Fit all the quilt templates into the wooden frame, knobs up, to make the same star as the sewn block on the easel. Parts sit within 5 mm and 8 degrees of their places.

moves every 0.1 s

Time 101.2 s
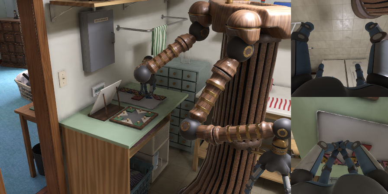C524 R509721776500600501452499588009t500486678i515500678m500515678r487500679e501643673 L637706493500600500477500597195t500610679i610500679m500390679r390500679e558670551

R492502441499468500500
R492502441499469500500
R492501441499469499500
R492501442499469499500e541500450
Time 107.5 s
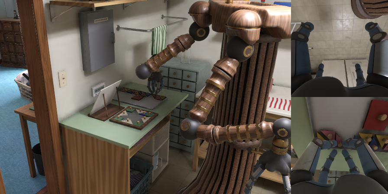C524 R525727811500600499465501594030t500475679i525500679m500525679r475500679e501650711 L637706494500600500477500597195t500610679i610500679m500390679r390500679e558670551

R500502500
R500501500501500500500
hold
hold
hold
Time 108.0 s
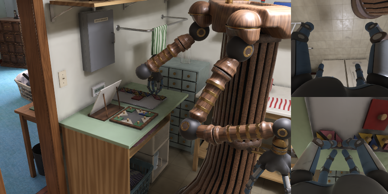C524 R525727811500600500466500594030t500475679i525500679m500525679r475500679e501650711 L637706493500600500477500597195t500610679i610500679m500390679r390500679e558670551

hold
R501501499
hold
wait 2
R501508499t500505500i495500500m500495500r505500500
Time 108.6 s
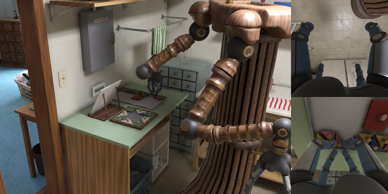C524 R525727811500600500465500594030t500475679i525500679m500525679r475500679e501650711 L637706493500600500477500597195t500610679i610500679m500390679r390500679e558670551

R501514499
R501514500t500505500i494500500m500494500r505500500
R501510500t500505500i494500500m500494500r506500500
R501506500t500505500i494500500m500494500r506500500
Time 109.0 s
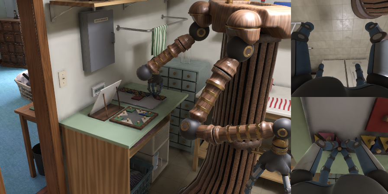C524 R525732811500600500466500594018t500481679i519500679m500519679r481500679e503652710 L637706494500600500477500597195t500610679i610500679m500390679r390500679e558670551

Rt500505500i494500499m500494499r506500499
Rt500505500i498500499m500494499r506500499
Rt500501499i496500498m500496498r504500498
Rt500504497i491500495m500492495r508500495
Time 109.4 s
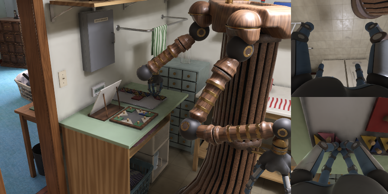C524 R525732811500600500466500594011t500485680i516500679m501515680r484500680e503652710 L637706493500600500477500597195t500610679i610500679m500390679r390500679e558670551

R501500500t500506496i490500495m499491494r509500494
R501492500i492500496
R500483499m499492496r508500496
R499477495t500505497e492490496
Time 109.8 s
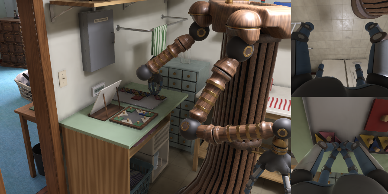C524 R525729811500600500465500594009t500485679i514500679m501514678r485500678e502651710 L637706494500600500477500597195t500610679i610500679m500390679r390500679e558670551

R497475489e491489490
R492484474e493492473
R487495458t500506497i491500496m499490495r510500495e496494456
R483500447t500507496i490500495m499489494r511500494e499493445
